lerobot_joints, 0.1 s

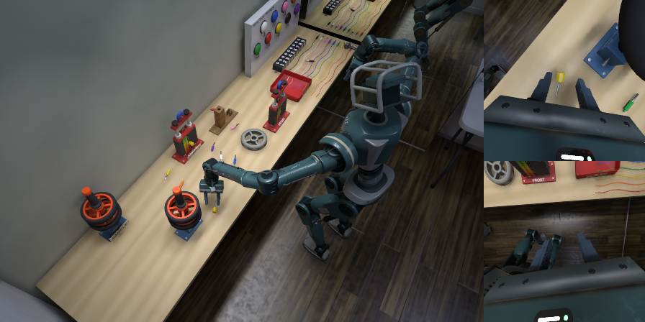R joints 142 64 -99 126 -60 95 39, 328 -225 384, 25 11 -96, 42 -91 1, 50. L joints 86 75 -104 61 78 -87 -57, 363 674 82, -29 28 -91, 72 70 -1, 47. Torso joints 371. Base. Camera -333 1086 1521, 44 -39 -81, -67 -74 -1
{"right_j1.pos": 141.5, "right_j2.pos": 64.3, "right_j3.pos": -98.7, "right_j4.pos": 125.5, "right_j5.pos": -59.5, "right_j6.pos": 95.3, "right_j7.pos": 39.0, "right_grip.pos": 46, "left_j1.pos": 85.7, "left_j2.pos": 74.9, "left_j3.pos": -103.9, "left_j4.pos": 61.4, "left_j5.pos": 77.6, "left_j6.pos": -86.7, "left_j7.pos": -56.9, "left_grip.pos": 43, "t1.pos": 371.1, "forward.pos": 0.0, "left.pos": 0.0, "turn_left.pos": 0.0}

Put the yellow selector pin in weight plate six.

{"right_j1.pos": 141.5, "right_j2.pos": 64.3, "right_j3.pos": -98.7, "right_j4.pos": 125.5, "right_j5.pos": -59.5, "right_j6.pos": 95.3, "right_j7.pos": 39.0, "right_grip.pos": 46, "left_j1.pos": 82.3, "left_j2.pos": 73.5, "left_j3.pos": -104.4, "left_j4.pos": 59.6, "left_j5.pos": 78.7, "left_j6.pos": -83.9, "left_j7.pos": -56.6, "left_grip.pos": 43, "t1.pos": 371.1, "forward.pos": 0.2, "left.pos": 0.0, "turn_left.pos": 0.0}
